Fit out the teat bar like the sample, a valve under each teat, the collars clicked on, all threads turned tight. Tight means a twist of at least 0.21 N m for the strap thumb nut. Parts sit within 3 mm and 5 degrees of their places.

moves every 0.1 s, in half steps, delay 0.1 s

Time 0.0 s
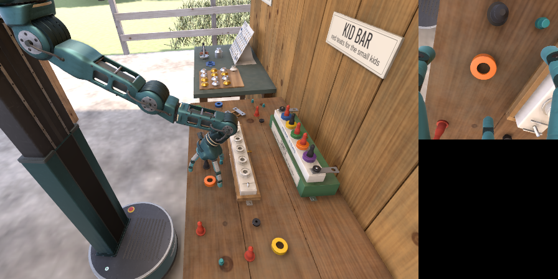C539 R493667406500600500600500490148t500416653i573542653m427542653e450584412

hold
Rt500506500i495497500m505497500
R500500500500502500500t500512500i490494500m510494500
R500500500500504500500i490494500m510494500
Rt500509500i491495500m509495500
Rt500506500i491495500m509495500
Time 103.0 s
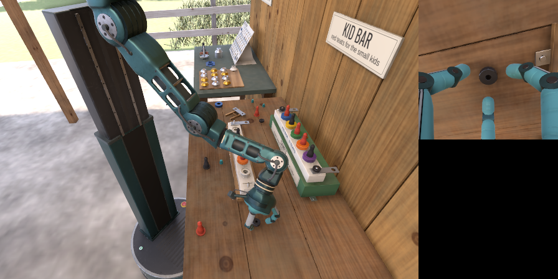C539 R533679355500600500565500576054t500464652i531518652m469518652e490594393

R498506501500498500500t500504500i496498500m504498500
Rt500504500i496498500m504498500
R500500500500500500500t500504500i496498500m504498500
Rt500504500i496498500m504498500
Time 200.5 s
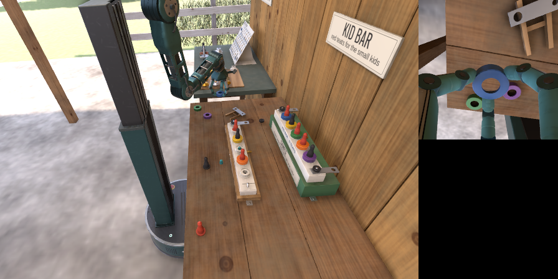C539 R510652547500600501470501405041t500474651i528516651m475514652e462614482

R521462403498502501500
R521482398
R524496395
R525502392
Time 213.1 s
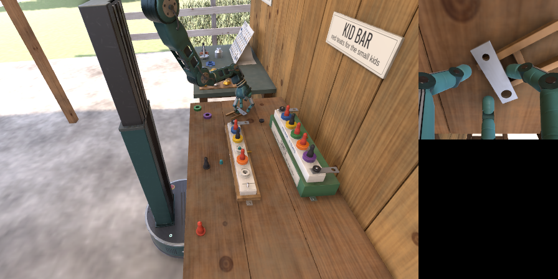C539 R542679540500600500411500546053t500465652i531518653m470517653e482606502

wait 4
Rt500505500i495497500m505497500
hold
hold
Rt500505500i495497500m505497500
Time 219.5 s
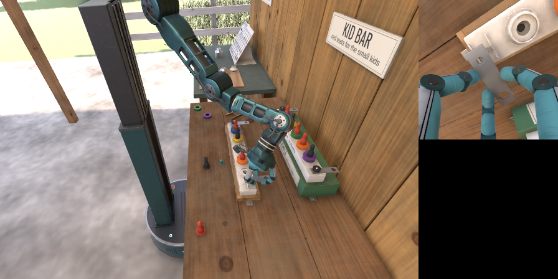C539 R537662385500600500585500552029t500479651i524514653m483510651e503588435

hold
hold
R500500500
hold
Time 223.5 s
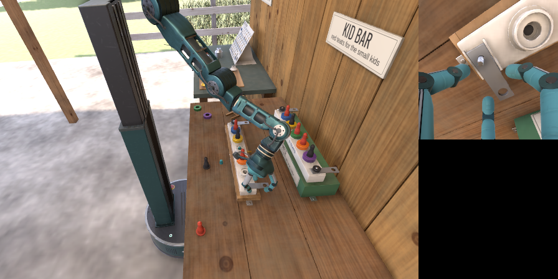C539 R537668385500600500585500552059t500461652i533519652m467519652e506585433

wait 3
R500500500500498500500
R500500500500496500500
R500500500500498500500
R500500500500502500500
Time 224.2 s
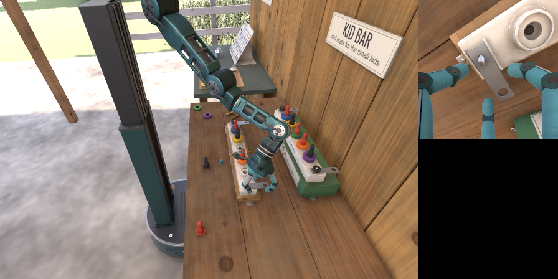C539 R537668385500600500585500553061t500461652i533519652m467519652e506585434

hold
hold
R500484500
R501466502t500506499i492495498m507496498
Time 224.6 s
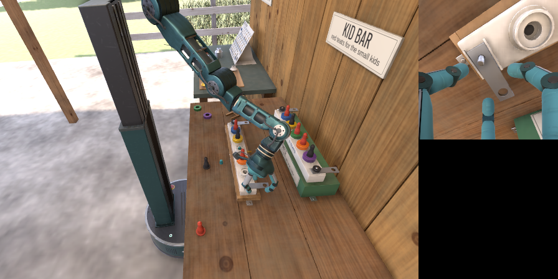C539 R537668385500600500585500552061t500461652i533519652m467519652e505586434

R501442506500498500500t500501500i499499500m501499500
R502422517500496500500t500508498i489494497m510494497
R508418538500488500500t500498501i503502501m498501501
R514426560500482500500
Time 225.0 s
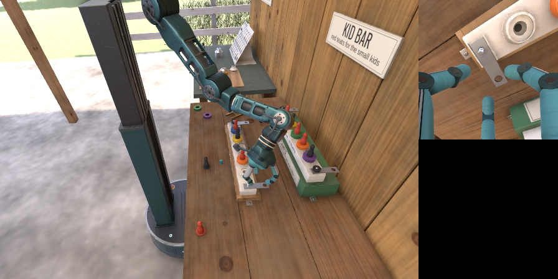C539 R538654388500600500584500554048t500466651i527516651m472516651e501593440

R518452582499476498500t500496501
R522476598496470496500m497502501
R523492605494466492500
R522498603493468490500
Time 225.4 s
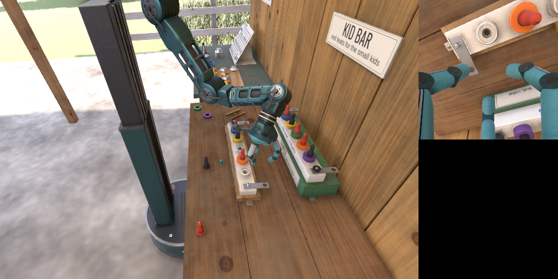C539 R542645406503600497571500570057t500463652i532518653m468518652e496602454

R522502603494468492500
R524502602496468493500
R523502600498468496500
R523500600500468500500
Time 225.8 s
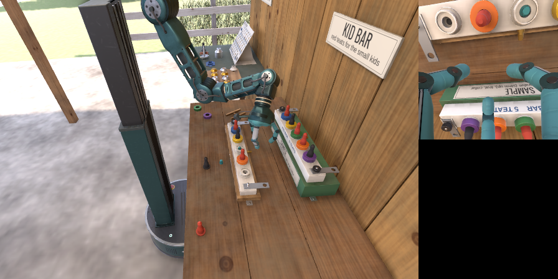C539 R547645429511599494552499585058t500463652i532519653m468519653e490607466

R525500599502468499500
R526500601502468499500
R524500602500468500500
R523500600501468502500
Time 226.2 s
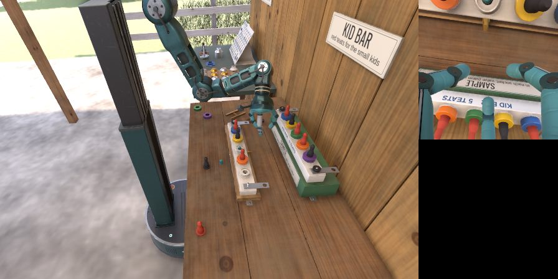C539 R553645451512599497530500596058t500463652i532519653m468519653e488608474

R525500599502468504500
R526500601503468505500
R526500601503468510500
R525500599500470513500
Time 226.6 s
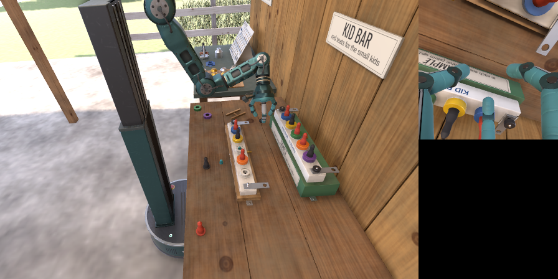C539 R558645474508600499505500600058t500463652i532519653m468519653e493606482

R526500601500470513500
R526500601500468509500
R524500598502468504500
R520504590503472501500
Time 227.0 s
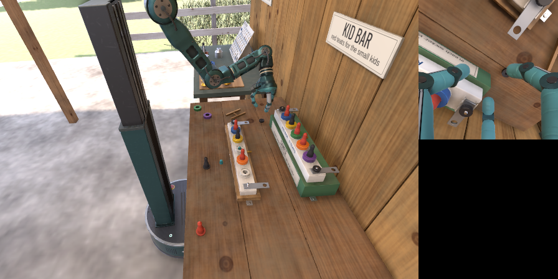C539 R563645496500600499481501598058t500463652i532519653m468519653e500601492

R516520573502478499500
R511538550500484500500
R507560528500490500500
R503576510
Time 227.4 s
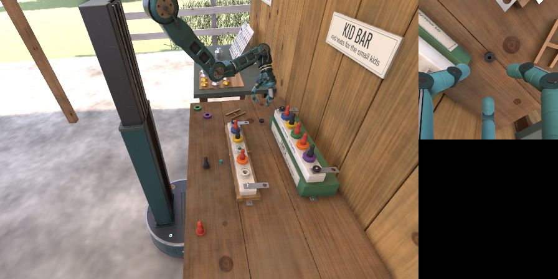C539 R566651511499600499466500594058t500463652i532519653m468519653e502598498

R500578500
R500572500
R500554500
R500534500
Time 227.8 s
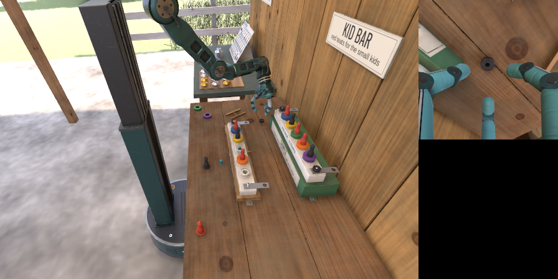C539 R566668511499600500466500594058t500463652i532519653m468519653e503596499

R502516499
hold
hold
hold
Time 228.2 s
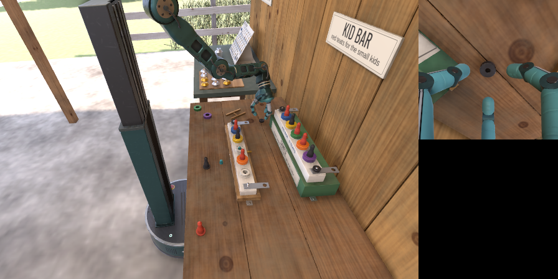C539 R567671511500600500466500594058t500463652i532519653m468519653e504596499

R497520499t500502500i497499500m503499500
R497540499t500505500i496497500m504497500
R499544498
R502538499t500505500i496497500m504497500
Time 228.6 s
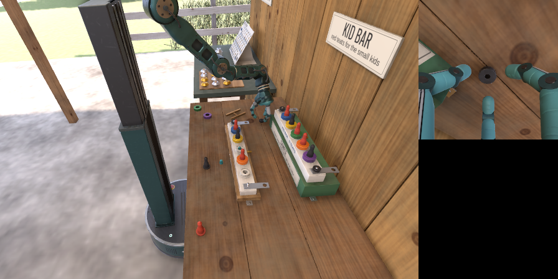C539 R566678511500600500466500594050t500467652i529517653m471517652e506593500

R502522499t500505500i496497500m504497500
R500506500t500505500i496497500m504497500
R497500499500498500500t500505500i496497500m504497500
Rt500505500i496497500m504497500
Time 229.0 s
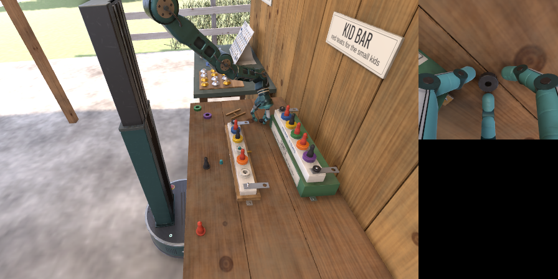C539 R566680511500600500465500594039t500472652i524514653m476514653e508591501

Rt500505500i496497500m504497500
R503500501t500505500i496497500m504497500
Rt500505500i496497500m504497500
Rt500505500i495497500m504497500
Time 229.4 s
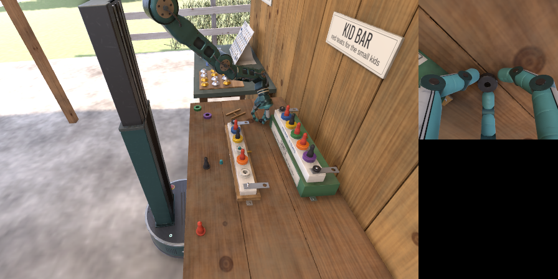C539 R566680511500600500465500594028t500478652i520511653m480511653e509591502

Rt500505500i495497500m505497500
Rt500500501i495497500m502499500
Rt500503499i496497498m505497498
Rt500508496i490494494m511494494
